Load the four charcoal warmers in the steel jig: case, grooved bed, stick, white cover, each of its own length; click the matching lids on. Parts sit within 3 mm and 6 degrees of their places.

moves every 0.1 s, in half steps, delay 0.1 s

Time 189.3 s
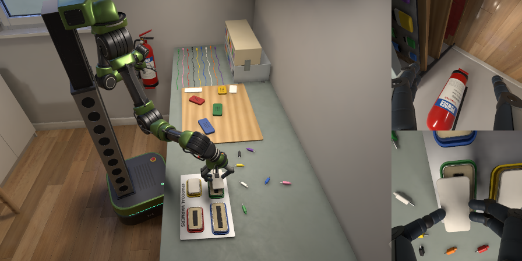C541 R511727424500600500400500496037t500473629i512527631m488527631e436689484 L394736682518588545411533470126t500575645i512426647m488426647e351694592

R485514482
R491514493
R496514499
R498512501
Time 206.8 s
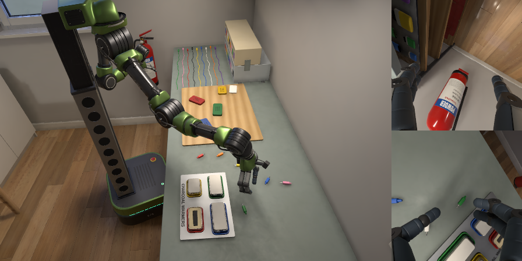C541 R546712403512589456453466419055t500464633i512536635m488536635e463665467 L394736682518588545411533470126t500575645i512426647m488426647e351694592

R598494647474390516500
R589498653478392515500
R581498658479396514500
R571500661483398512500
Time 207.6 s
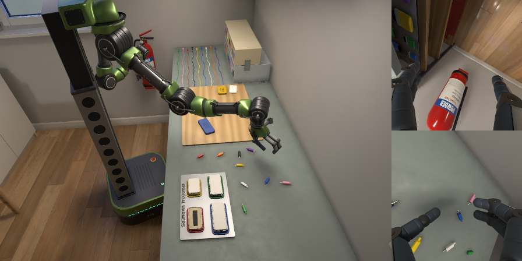C541 R574712453548583472557446438055t500464633i512536635m488536635e476664487 L394736682518588545411533470126t500575645i512426647m488426647e351694592

R536498674489406506500
R531498674489406504500
R525498676488406502500
R519498676489406500500
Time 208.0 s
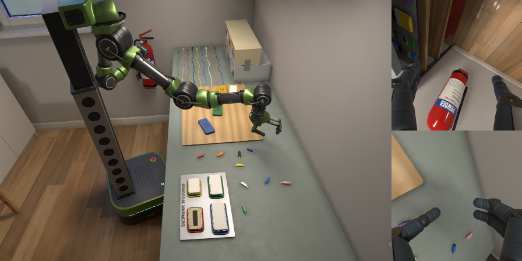C541 R581712482554584494581446478055t500464633i512536635m488536635e480664497 L394736682518588545411533470126t500575645i512426647m488426647e351694592

R515498675489406498500
R508498676489404493500
R505498677488404491500
R498498677486402490500
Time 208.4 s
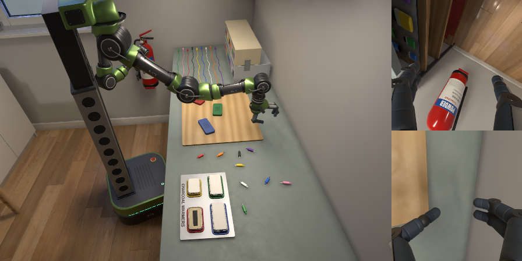C541 R584712510553583517579444525055t500464633i512536635m488536635e482663508 L394736682518588545411533470126t500575645i512426647m488426647e351694592

R495498679485402488500
R490496678483398487500
R483496676481396483500
R474496675479394482500
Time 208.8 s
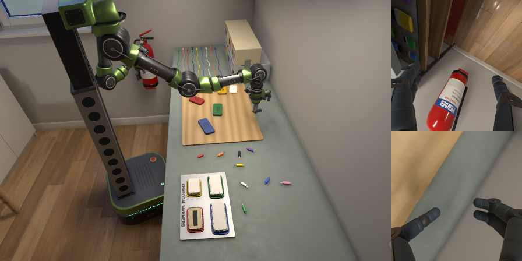C541 R583712539543582537549444567055t500464633i512536635m488536635e482663520 L394736682518588545411533470126t500575645i512426647m488426647e351694592

R468496675476392481500
R459496674472388480500
R450496673469384479500
R441500670463378479500
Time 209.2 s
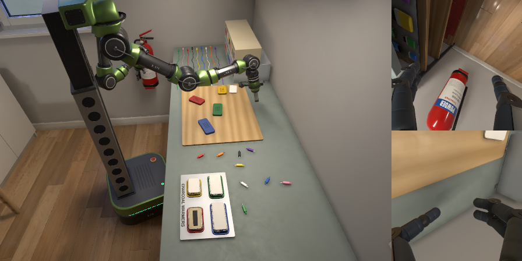C541 R578712568525585547495453588055t500464633i512536635m488536635e480662532 L394736682518588545411533470126t500575645i512426647m488426647e351694592

R430506666458374479500
R421522658452372479500
R415538646448374480500
R414552627445384484500
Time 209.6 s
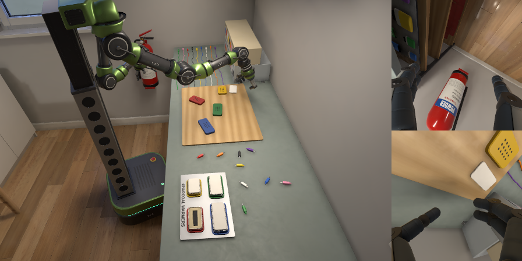C541 R566714594505593536433477570055t500464633i512536635m488536635e476662545 L394736682518588545411533470126t500575645i512426647m488426647e351694592

R419556604446396486500
R431544578454416489500
R443528555461436493500
R464512530475460496500
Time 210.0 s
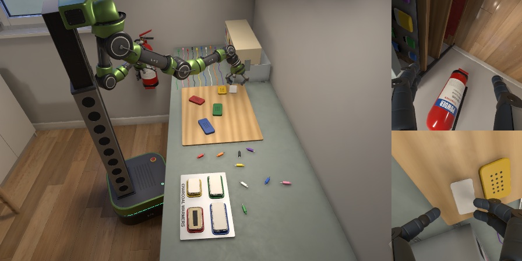C541 R554723610499600508403497526055t500464633i512536635m488536635e469661557 L394736682518588544411533470126t500575645i512426647m488426647e351694592

R481504513
hold
hold
hold
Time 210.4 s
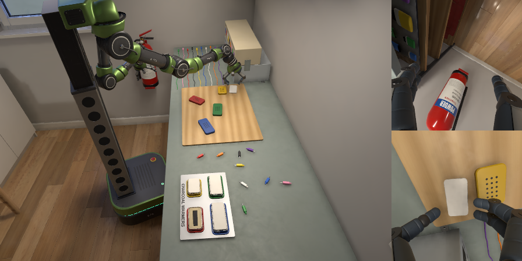C541 R551724613500600500401500513055t500464633i512536635m488536635e467660561 L394736682518588544411533470126t500575645i512426647m488426647e351694592

hold
hold
R497498497
R498498494
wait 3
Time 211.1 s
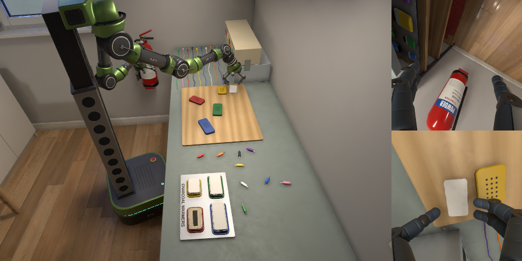C541 R551724613500600500401500514055t500464633i512536635m488536635e467661561 L394736682518588544411533470126t500575645i512426647m488426647e351694592

hold
Rt500492511i500508511m500508511
Rt500489512i500507510m500507510
hold
Ri500504503m500504503
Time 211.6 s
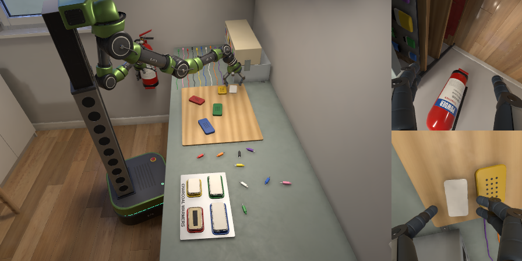C541 R551724613500600500401500514071t500455643i512543644m488543644e467661561 L394736682518588544411533470126t500575645i512426647m488426647e351694592

R497498499i500503502m500503502
hold
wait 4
R503498497499500492500
R507500495498500484500
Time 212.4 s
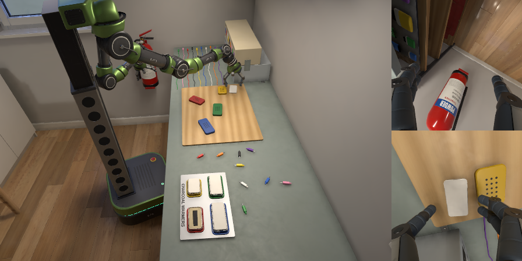C541 R551724613500600500401500514076t500453645i512546647m488546646e467661561 L394736682518588544411533470126t500575645i512426647m488426647e351694592

R511502494498500477500
R511506494498502477500
R507516495498502482500
R503526497
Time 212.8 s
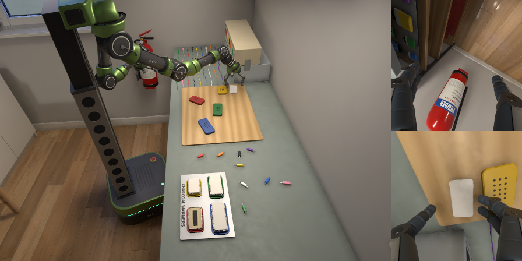C541 R553725612512599498402512514076t500453645i512546647m488546646e463665560 L394736682518588544411533470126t500575645i512426647m488426647e351694592

R501526497
R501522497
R506512498
R508504497
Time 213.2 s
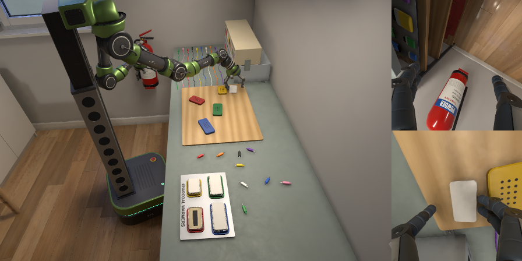C541 R554729612514599498402514514076t500453645i512546647m488546646e463665560 L394736682518588544411533470126t500575645i512426647m488426647e351694592

R511498496
R511498496
R507496495
R499492498
